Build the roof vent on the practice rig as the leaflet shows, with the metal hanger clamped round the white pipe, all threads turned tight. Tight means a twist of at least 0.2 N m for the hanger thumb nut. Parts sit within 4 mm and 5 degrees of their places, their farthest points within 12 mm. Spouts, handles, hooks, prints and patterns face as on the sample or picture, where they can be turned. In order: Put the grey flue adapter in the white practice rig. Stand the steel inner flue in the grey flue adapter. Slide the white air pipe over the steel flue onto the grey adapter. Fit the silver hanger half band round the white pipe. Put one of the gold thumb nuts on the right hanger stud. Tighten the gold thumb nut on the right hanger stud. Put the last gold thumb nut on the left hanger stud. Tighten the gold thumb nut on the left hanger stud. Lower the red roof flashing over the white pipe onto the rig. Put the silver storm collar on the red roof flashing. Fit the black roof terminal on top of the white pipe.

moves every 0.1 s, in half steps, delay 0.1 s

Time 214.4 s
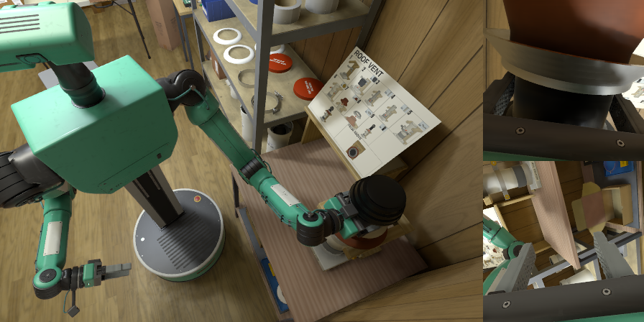C557 R403726286587543525458590491068e318716356 L595674321592515537463501593100e508710374

hold
hold
hold
L498498500500500500511
hold
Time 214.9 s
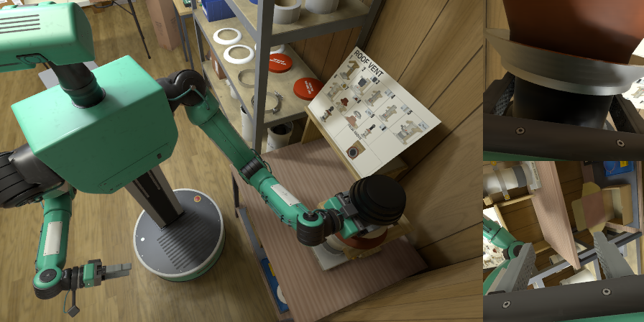C557 R403726286587543525458590491068e318716356 L595674321592515537463501593100e508710374

hold
hold
hold
L486496498502500500500
L468496490
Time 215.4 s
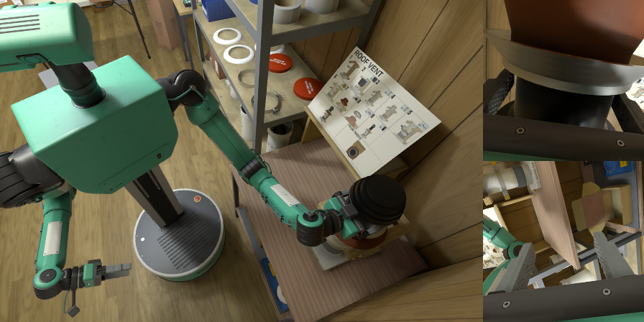C557 R403725286587543525458590491068e318716356 L595674321592515537463501593110e508710374

L448492482
L438490478
L434488476
L434488476
